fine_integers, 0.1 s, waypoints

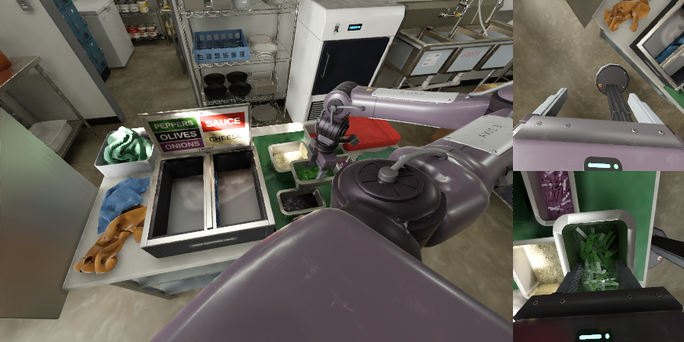R 244 -519 180, 0 0 -100, -81 59 0, 62. L 366 250 535, 0 0 -100, 0 -100 0, 110. Base. Head -47 52. Camera 105 -58 729, 42 -45 -79, -73 -68 0
24391,-51876,17957,14199,-27970,24,6171,36574,25043,53510,-31413,14,33,11000,0,0,0,-8180,9011

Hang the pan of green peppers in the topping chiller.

30256,-47231,19666,14110,-28064,37,7557,36492,25084,53535,-31425,2,17,11000,-12,7,1,-8131,9011
